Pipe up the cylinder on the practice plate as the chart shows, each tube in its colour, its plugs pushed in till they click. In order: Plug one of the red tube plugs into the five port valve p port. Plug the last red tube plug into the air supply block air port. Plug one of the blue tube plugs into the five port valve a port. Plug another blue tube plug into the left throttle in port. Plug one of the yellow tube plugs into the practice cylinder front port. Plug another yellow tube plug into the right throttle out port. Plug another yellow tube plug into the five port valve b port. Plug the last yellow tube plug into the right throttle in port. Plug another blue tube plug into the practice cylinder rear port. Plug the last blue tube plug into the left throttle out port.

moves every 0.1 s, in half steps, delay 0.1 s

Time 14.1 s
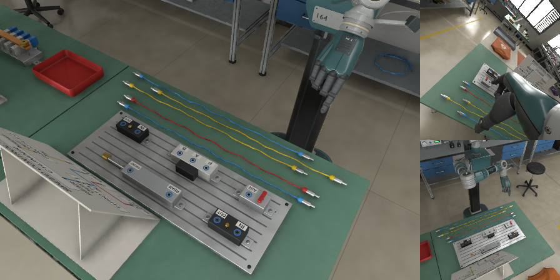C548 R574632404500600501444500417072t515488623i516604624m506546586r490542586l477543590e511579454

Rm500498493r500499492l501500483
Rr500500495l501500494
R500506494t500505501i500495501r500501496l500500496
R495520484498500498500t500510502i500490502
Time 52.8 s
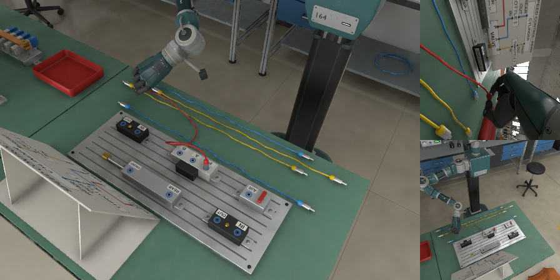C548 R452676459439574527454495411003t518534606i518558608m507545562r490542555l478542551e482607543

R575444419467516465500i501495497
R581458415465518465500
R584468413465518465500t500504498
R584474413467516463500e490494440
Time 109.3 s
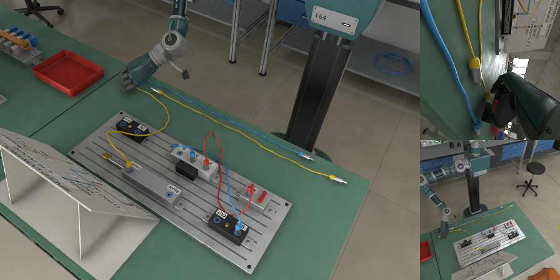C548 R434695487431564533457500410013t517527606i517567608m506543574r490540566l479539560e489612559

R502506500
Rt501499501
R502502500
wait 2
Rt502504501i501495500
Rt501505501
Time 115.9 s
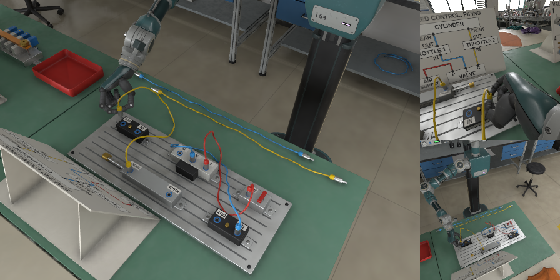C548 R441679431521577440407498464003t517534606i518558609m506545562r490544556l478542551e485624544

R506518496
R502516500
R502514500
hold
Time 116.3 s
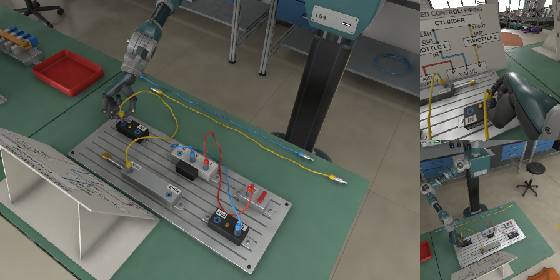C548 R441682430521577439407497464003t517534606i518558609m506545562r490544556l478542551e485627543

Rt500505498
Rt500506498i501493496
Rt501507497i502491495
R506502500t501510495i503489493m500500501r500499500
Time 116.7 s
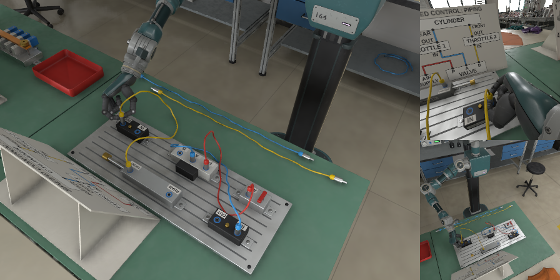C548 R441683430521577439407497464003t517534606i518558608m506545562r490544556l478542551e485627542

R506504502t502518490i504483488r500499501l501499501
R504504502500500502500t503524484i504477482
R502504502
R504508502t503525484r499500499l500501500
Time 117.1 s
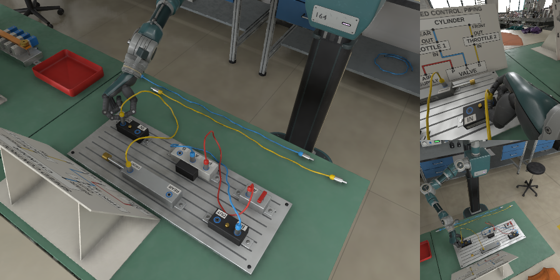C548 R441683430520577439407496464003t518534606i519558608m506545563r490543557l479541551e485627542

R504512502500500502500t503525483
R504518502500500504500m500500499
R504520502500500506500
R506528504500500506500
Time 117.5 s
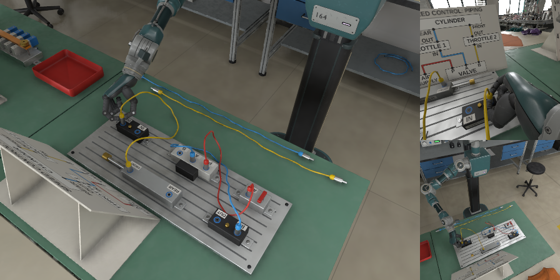C548 R441684430519576438407494464002t519534607i519558608m506545563r489543556l478542551e485628543

R506534504
R506540504
R506534502502500500500
hold
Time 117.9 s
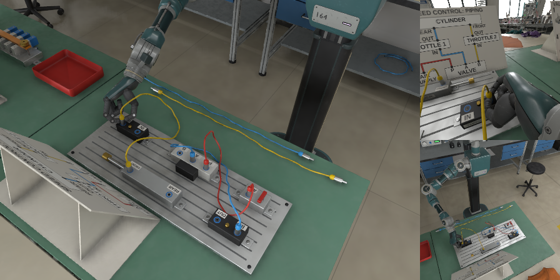C548 R441686430517576437407490464002t521534606i519558608m506545562r489543556l478542551e486631542

hold
R504518502504502496500
R504508502504502494500e494488498
R502498500504500494500
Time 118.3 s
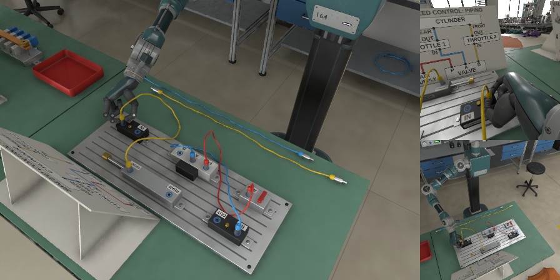C548 R441686430517576437407491465002t521534606i519558608m506545562r489543556l478542551e486631542

R502490500504500494500
hold
R502490500
hold
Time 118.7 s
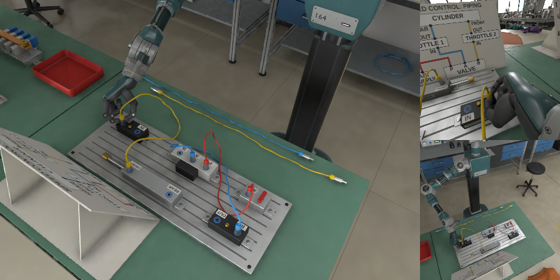C548 R441686430519577439407496464002t521534607i518558608m506545562r489543556l478542551e485628542

hold
R502494502500500500500t500514492i503487492
R502498502t501500500i500499500
R500496508t500499500i500501500
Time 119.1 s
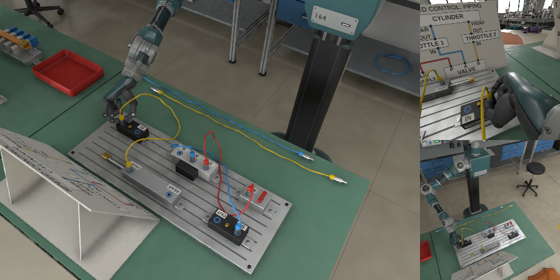C548 R441686430520577439407496464002t520534607i518558608m506545562r489543556l478542551e485628542

R497494514t501498500i500502500
R495488526t500498499i500503499
R493478536t500497500i500504500m500500501r500500501
R492454544504498504500t498493500i499508500m500499505r501498503l500500503
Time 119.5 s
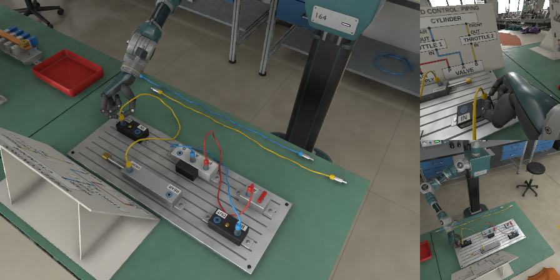C548 R439684434519577439407495465006t521531607i518560608m506545562r489543556l478542551e485626544

R496438546510494508500t498495500i499507500m500498507r500498506l501498505
R508444546523490517500t498498499m500498508r500500504l501497504
R522462545533486523500m500500506r500500502l501498504
R532480543539484528500t499501500m500501504r500500502l500499503
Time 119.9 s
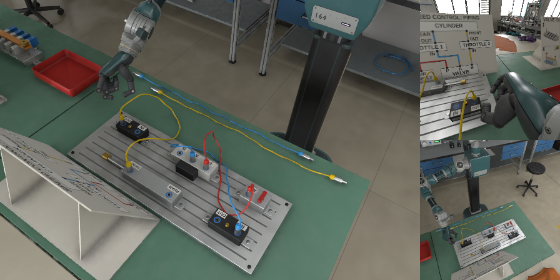C548 R439673444515585449409492459014t518526607i517567608m506543571r490541561l479540556e486616551

R536492545539482530500t499500500l500500502
R538500546539482530500m500500502r500500502l500500502
R538504546539482530500m500500501r500500502
R538506544539484530500r500500502
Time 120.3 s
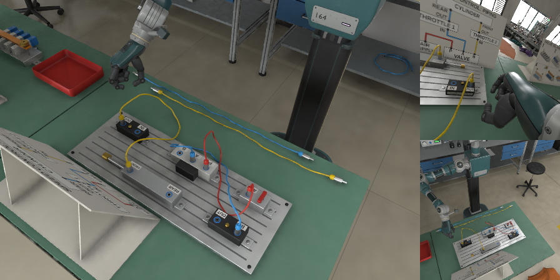C548 R445672454500597476418487445014t517526606i517568608m506543574r490541564l478539559e488610557

R538510544539484530500
R538512544539484530500r500499501
R538514544539482530500r500499501
R538516542539482530500
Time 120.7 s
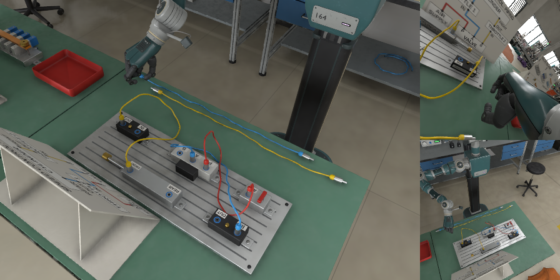C548 R452674465480598503428487432014t517526606i517568608m506543574r490540565l478539559e489607560

R536520541541484528500
R534528539541484528500
R533534537537484527500
R529540531529486523500
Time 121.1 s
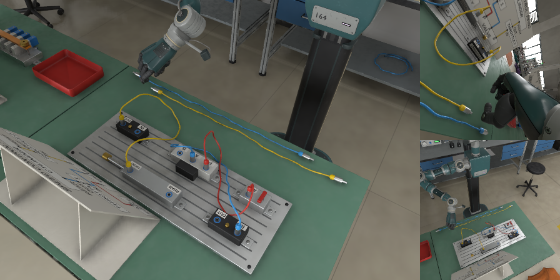C548 R458678474459587526439495421014t517526606i517568608m506543574r490540566l478539559e489608559

R521542523521490517500
R514536513512496508500
R508526504
R502512502
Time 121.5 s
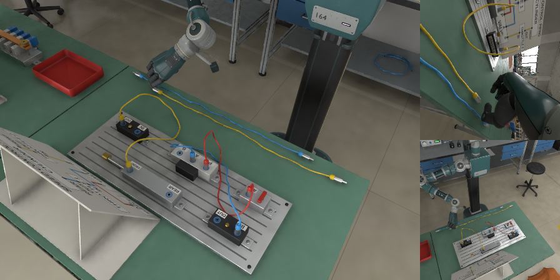C548 R461686478449579534445500417014t517526606i517568608m506543574r490540566l478539559e488612558

R502504500
hold
hold
hold
R500512500508500510500
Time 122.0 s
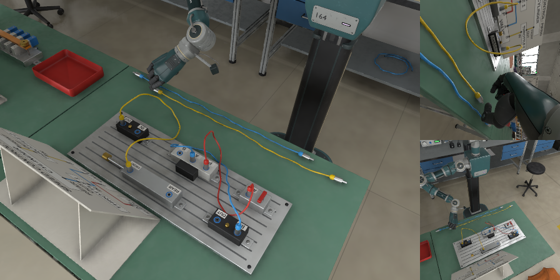C548 R461687479449579534444500417014t517526606i517568608m506543574r490540566l478539559e488613557

R498524502513498521500
R500532500517498525500
R502530502515500525500
R504526500509500514500
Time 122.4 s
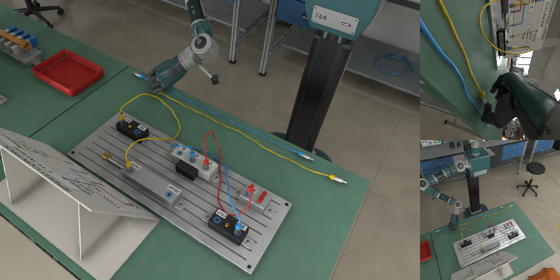C548 R460692479439568540445500416014t517526606i517568608m506543574r490540566l478539559e487620554

R502520502504500506500
R502514500
R502508500
hold
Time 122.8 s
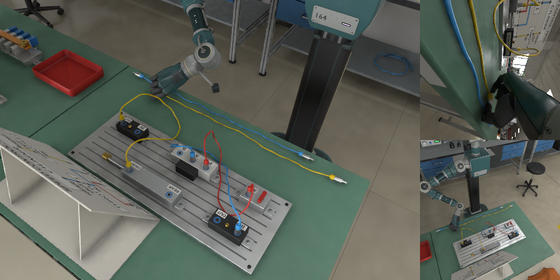C548 R460696479435564542445500416014t517526606i517568608m506543574r490540566l478539559e487625551

hold
hold
R502504502t501505500i500495500
R504506504
R506506504i501495500
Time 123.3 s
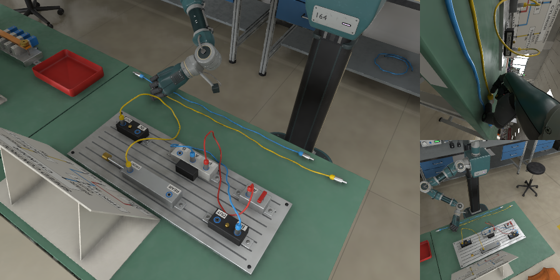C548 R460696479435564542445500416013t516527606i517567608m506543574r490540566l478539559e488625551

R506506506i501495500
R506506506i501494500
R508506506t502502500
Rt501502500i501494500
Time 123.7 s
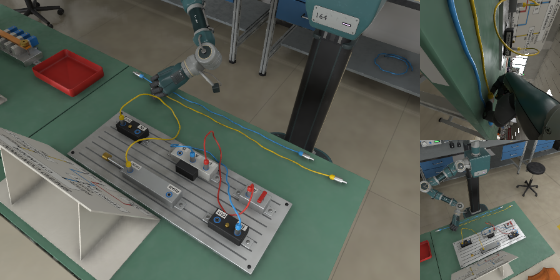C548 R460696480435564542445499416007t516531606i518563608m506543574r490540566l478539559e488625551

Rt501503500
Rt501503500i501494499
R504508504t501501500i500499499
Rt502508496i502490495m500500499r500500499l501500499
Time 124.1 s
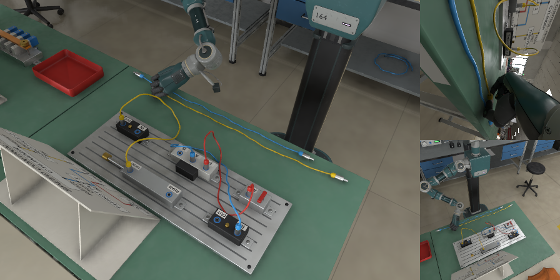C548 R460695480435564541445499416003t517533607i518560609m506543574r490540566l478539559e488625551

Rt503517490i504482489m500500497r500500497l501500497
Rt504523484i505476483
Rt504523485m500500497r500500497l501500497
Rm500500497r500500497l501500498
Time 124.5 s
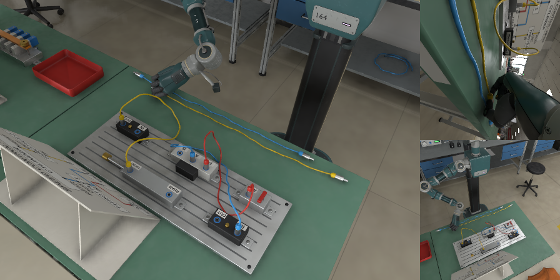C548 R460696480435564542445499416002t517535606i518559608m506544572r490540563l479539557e488625551

Rt504523484i505476483m500500497l501500498
R504506504t504522485i505477484m500500497r500500497l500500498
R504492502t503519488i504480487m500500497l500500498
R502474498t503516490i504481489m500500497r500501497l500500498
